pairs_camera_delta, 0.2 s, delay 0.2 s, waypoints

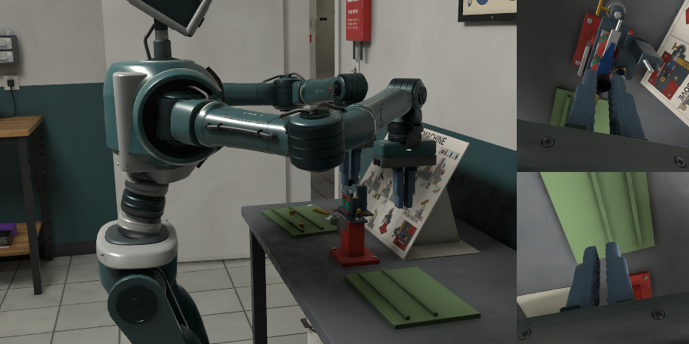R 284 57 1270, 2 98 20, -98 6 -19, 8. L 209 16 1483, 2 97 23, 95 -9 29, 13. Base. Camera 1379, -3 -98 -22

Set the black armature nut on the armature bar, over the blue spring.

R: position x=+0 y=+0 z=+0 grip=+1 | L: position x=+1 y=+4 z=-7 rotation rx=-1.6 ry=+0.0 rz=-0.3 grip=-3 | base forward=+0 left=+0 turn_left=+0.0
